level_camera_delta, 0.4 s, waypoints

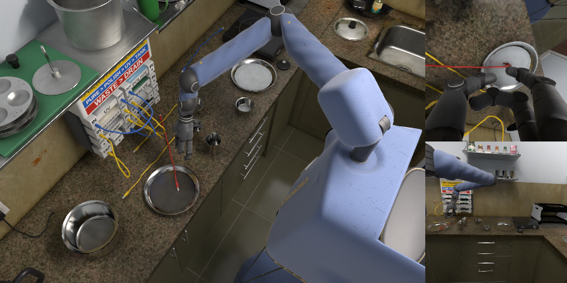R -134 1365 848, -14 94 -31, 33 -25 -91, 0, tips 0 -10 169, 15 28 178, -15 -25 119. Base. Camera 1502, 0 83 55, 100 0 0

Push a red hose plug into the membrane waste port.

R486516458507450491500t500501500i500501500m500500500 B500500500
